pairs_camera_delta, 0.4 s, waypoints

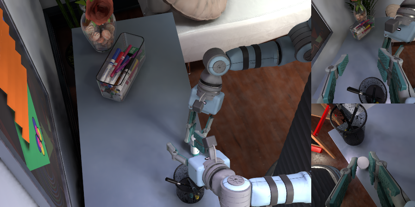R 114 94 1282, -19 88 44, -89 -34 30, 23. L 73 102 1125, -39 -36 84, 92 -22 33, 64. Camera 1894, -7 -54 -84

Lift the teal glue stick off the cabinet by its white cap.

R: position x=-3 y=-27 z=-41 rotation rx=+0.0 ry=+0.0 rz=+0.1 grip=-23 | L: position x=+0 y=+0 z=+0
